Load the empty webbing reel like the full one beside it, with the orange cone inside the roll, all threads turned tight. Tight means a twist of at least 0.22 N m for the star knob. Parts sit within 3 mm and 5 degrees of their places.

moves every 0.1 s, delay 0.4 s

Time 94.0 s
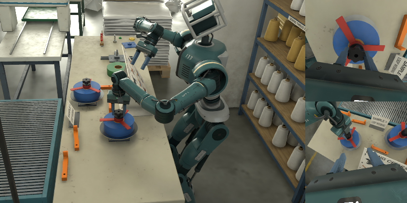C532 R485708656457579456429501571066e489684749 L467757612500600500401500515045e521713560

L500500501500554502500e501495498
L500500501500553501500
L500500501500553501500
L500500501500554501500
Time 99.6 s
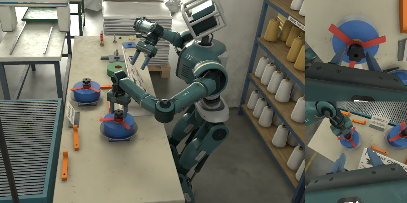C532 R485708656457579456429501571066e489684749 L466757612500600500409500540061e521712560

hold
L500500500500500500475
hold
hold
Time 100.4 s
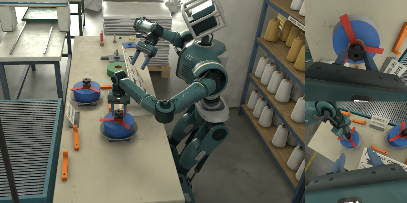C532 R485708656457579456429501571066e489684749 L466757612500600500400500493046e521713560

L500500500500523500500
L500500500500542500500
L500500500500552501500
L500500500500554501500
L500500500500554501500
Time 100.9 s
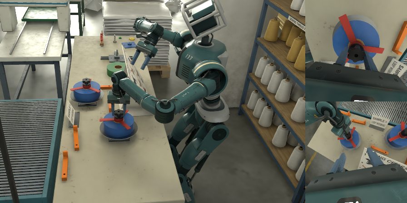C532 R485708656457579456429501571066e489684749 L466757612500600500400500495045e521712560

L500500500500554502500
L499500501500554502500
L499500501500554501500
L500500501500554501500
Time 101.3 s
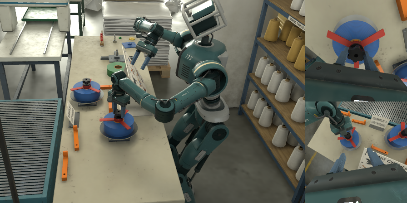C532 R485708656457579456429501571066e489684749 L467757612501600501420500561045e521712560

L500500501500554501500
L500500501500555501500
L500500501500554501500
L500500501500554501500
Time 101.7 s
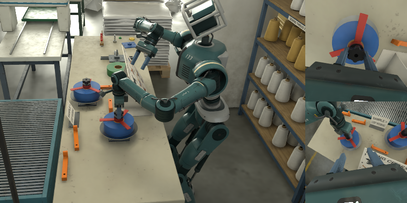C532 R486708655457579456429501571066e489684749 L467757612500600500497500600045e521711560

L500500501500554501500e500494499
L500500501500554502500
L500500501500554502500
L500500501500555502500
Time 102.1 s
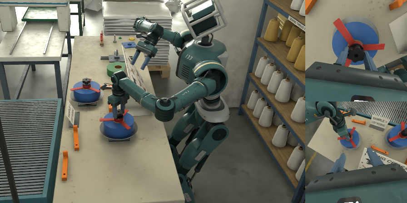C532 R485708655457579456429501571066e489684749 L467757612500600500570500571044e521710560

L500500501501553502500
L500500501501546502500
L500500501501537502500
L500500501501528502500
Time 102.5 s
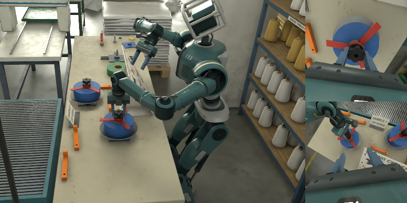C532 R485708656457579456429501571066e489684749 L467757612501600500600499500044e520708560

L500500501501521502500
L500500501501515501500
L500500501502511501500
L500500501502506501500
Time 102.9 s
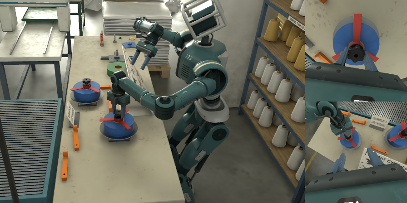C532 R485708656457579456429501571066e489684749 L466757612501600499581499441044e520708560

hold
hold
L500500501501502501522
hold
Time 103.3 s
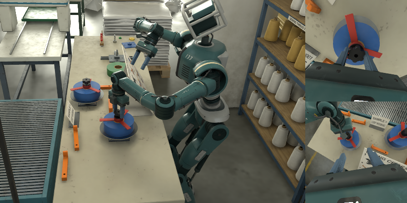C532 R485708656457579456429501571066e489684749 L466757612501600499569499427044e520707560

hold
hold
L500500500501500500500
hold
L500496500
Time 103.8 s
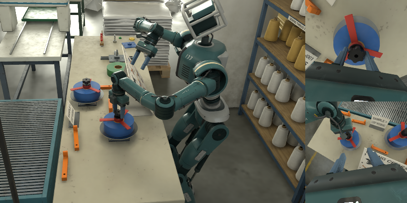C532 R485708656457579456429501571066e489684749 L466757612500600499567499426054e520707560

L500488499
L501477498500500501509
L503468496499500503500
L508464489499500508500
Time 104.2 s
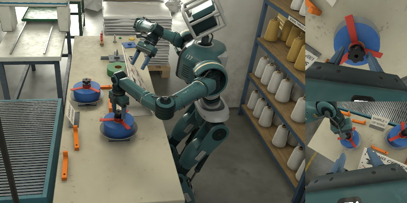C532 R485708656457579456429501571066e489684749 L467757612500600501567500425066e521708560

L515467479500500513500
L521470472500499517500
L523473470500499518500
L521476473499500517500
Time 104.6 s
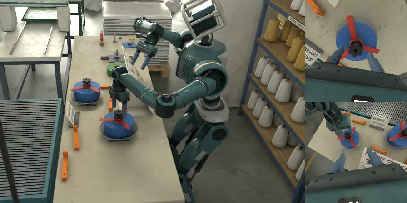C532 R485708656457579456429501571066e489684749 L467748611498600500567502425075e521704559

L518479477499500514500
L513483482499500510500
L509489487500500507500
L505494493500500504500
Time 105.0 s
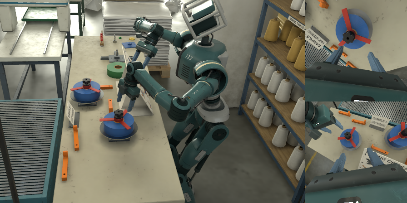C532 R485708655457579456429501571066e489684749 L474735600475597501565517426075e537700546

hold
L500499500
L500500500500500500500
hold
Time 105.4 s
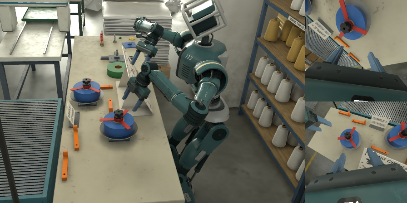C532 R485708656457579456429501571066e489684749 L480728592459591501561528426075e552699539

hold
hold
hold
hold
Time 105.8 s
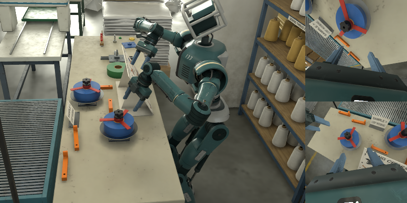C532 R485708656457579456429501571066e489684749 L481727592458591500561529426075e553699539

hold
hold
hold
hold
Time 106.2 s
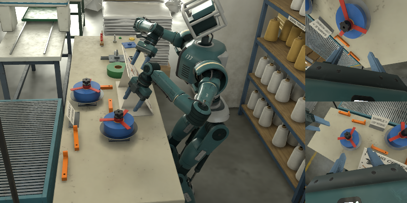C532 R485708656457579456429501571066e489684749 L481727591458591500561529426075e554699539

hold
hold
hold
hold
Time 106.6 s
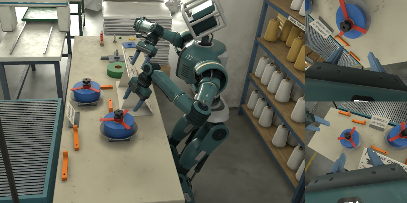C532 R485708656457579456429501571066e489684749 L481727591458591500561529426075e554699539

done
